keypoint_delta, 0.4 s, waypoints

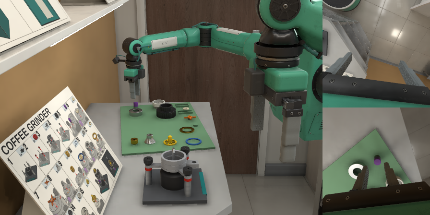R -127 501 1571, 0 100 1, 33 0 94, 36. L 171 256 557, 0 100 0, 13 0 -99, 110. Camera 1457, -1 34 94, 100 3 0

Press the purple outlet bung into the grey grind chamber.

R499512506499500499496500500 L500500500
